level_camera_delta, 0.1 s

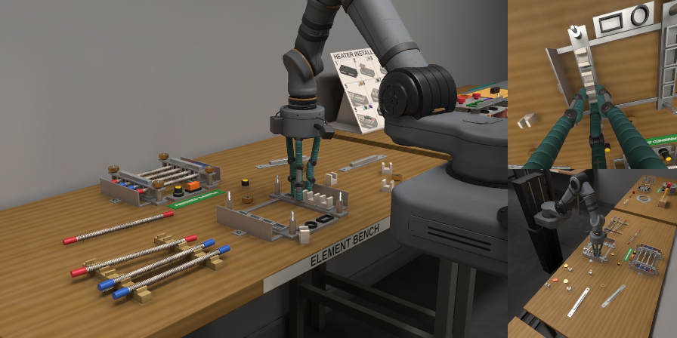R 103 456 1324, -1 100 0, -25 -1 -97, 23. Base. Camera 487, 0 29 96, 100 1 0

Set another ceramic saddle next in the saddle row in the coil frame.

R500500500500500500512 B500500500
